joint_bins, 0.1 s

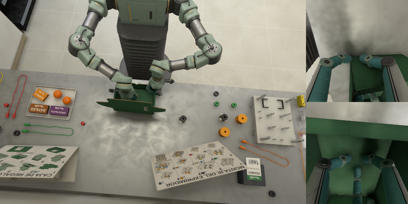R joints 101 14 -116 84 126 -81 -64, 538 -54 17, 1 0 -100, -89 46 -1, 28, tips 0 -23 146, 17 11 146, -19 11 146. L joints 97 31 -107 113 104 -88 -36, 484 114 23, 20 -1 -98, 82 54 16, 20, tips 0 15 143, 14 -14 144, -18 -6 143. Torso joints 330. Base. Camera 912 102 1149, -30 0 -95, -7 100 2

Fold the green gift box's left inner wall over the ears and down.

128 128 128 128 128 128 128 59 128 129 128 128 128 128 128 128 128 126 132 131 129 126 131 123 9 128 128 128 128 128 128 128 128 128 128 128 128 128
